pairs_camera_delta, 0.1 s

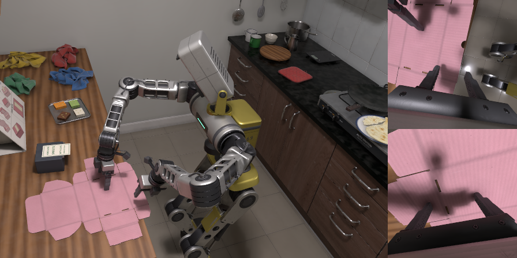R -386 212 1528, -21 81 54, 41 58 -71, 101. L -200 263 1447, -45 57 69, 85 5 52, 60. Base. Camera 1141, 8 -79 -60

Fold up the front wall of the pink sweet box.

R: position x=+0 y=+3 z=+4 rotation rx=+0.0 ry=+0.0 rz=-0.1 | L: position x=-6 y=+19 z=+13 rotation rx=-3.1 ry=-4.7 rz=+5.8 | base forward=+0 left=+0 turn_left=+0.0
